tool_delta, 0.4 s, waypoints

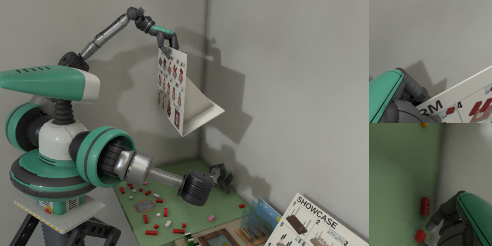R 243 855 1225, 49 87 4, -8 -1 100, 10, tips 15 29 124, 15 65 125, 6 43 74, -10 40 66, -21 39 60. L -45 204 1206, 28 92 -29, -95 22 -21, 0, tips 15 -35 124, 21 -48 125, 4 -46 123, -12 -45 121, -28 -49 109. Base. Camera 878, 1 38 92, 100 -3 0

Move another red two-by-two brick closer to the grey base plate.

R505499509500500500499t500500500i500500500m500500500r500500500l500500500 L500500499500500500500t501472488i497523487m502511492r501502499l500500500
